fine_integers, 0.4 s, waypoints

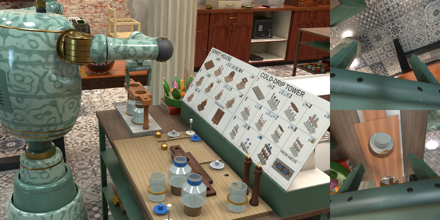R 477 -106 965, 1 2 -100, -90 43 0, 92. L 375 398 1064, 0 0 -100, -43 90 0, 110. Base. Camera -720 -1333 1520, 70 61 -37, 67 -74 2
47726,-10562,96455,-16666,26424,154,9244,37518,39769,106356,-6865,30651,-35,11000,0,0,0

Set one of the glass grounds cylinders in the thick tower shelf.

42114,-18637,96530,-18508,25218,162,6811,37494,39731,106381,-6865,30646,-17,11000,-4,-1,0
